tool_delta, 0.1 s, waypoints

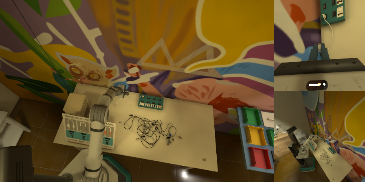R -14 1277 701, 48 77 42, -11 52 -85, 10. Base. Camera 2194, 5 87 49, 100 -6 0

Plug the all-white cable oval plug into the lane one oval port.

R515475484495493528490 B500500500
